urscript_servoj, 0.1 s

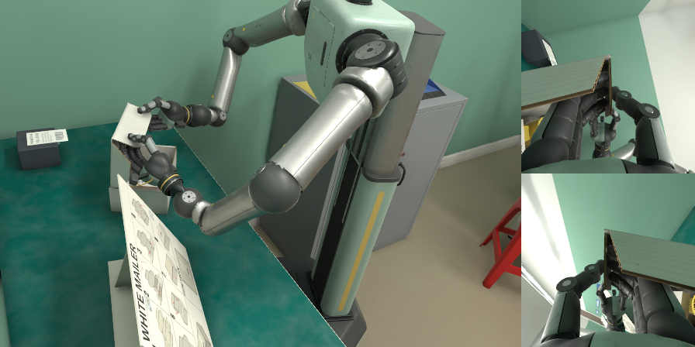R joints 54 41 -117 91 71 3 -134, 602 -93 1013, 76 57 31, 40 -4 -91, 0, tips 0 -10 145, 23 6 147, 0 6 146, -23 5 146. L joints 57 37 -118 82 68 11 -124, 616 64 1013, 63 -70 32, -42 4 91, 0, tips 0 10 145, 23 -7 147, 0 -6 146, -23 -6 146. Torso joints 793. Base. Camera 498 1056 1622, -19 -80 -57, -98 15 12
servoj([0.9345, 0.7153, -2.0373, 1.5930, 1.2447, 0.0503, -2.3403]) # right
rq_move(255) # right
set_thumb([0.000, -0.010, 0.145]) # right
set_index([0.023, 0.006, 0.147]) # right
set_middle([0.000, 0.006, 0.146]) # right
set_ring([-0.023, 0.005, 0.146]) # right
servoj([0.9963, 0.6497, -2.0678, 1.4387, 1.1912, 0.1955, -2.1595]) # left
rq_move(255) # left
set_thumb([0.000, 0.010, 0.145]) # left
set_index([0.023, -0.007, 0.147]) # left
set_middle([0.000, -0.006, 0.146]) # left
set_ring([-0.023, -0.006, 0.146]) # left
set_torso([0.793])
set_base([0.000, 0.000, 0.0000])

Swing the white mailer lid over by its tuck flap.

servoj([1.0139, 0.8118, -2.0429, 1.7864, 1.0852, -0.0923, -2.2817]) # right
set_thumb([0.000, 0.002, 0.139]) # right
set_index([0.023, -0.001, 0.144]) # right
set_middle([0.000, 0.000, 0.144]) # right
set_ring([-0.023, 0.001, 0.144]) # right
servoj([1.1101, 0.7549, -2.0970, 1.6545, 1.0072, 0.0561, -2.1152]) # left
set_thumb([0.000, -0.002, 0.139]) # left
set_index([0.023, 0.002, 0.143]) # left
set_middle([0.000, 0.001, 0.144]) # left
set_ring([-0.023, -0.004, 0.145]) # left
set_base([0.000, 0.000, 0.0004])
